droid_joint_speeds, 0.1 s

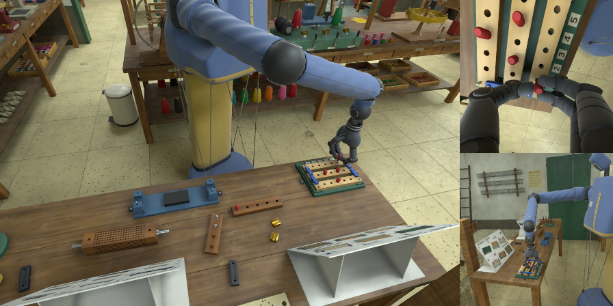R joints 91 6 -112 87 -68 2 4, 741 130 61, 0 1 -100, -97 22 0, 3, tips 0 -14 158, 15 11 160, -15 12 160. Torso joints 763. Base. Camera 1098 -800 880, -57 45 -68, 60 80 2

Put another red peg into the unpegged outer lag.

[-0.03, 0.00, -0.02, -0.02, 0.02, -0.02, -0.02, 1.00, 0.000, 0.000, 0.000, 0.000, 0.000, 0.000, 0.000, 0.000, 0.000, 0.000, 0.000, 0.000, 0.00]
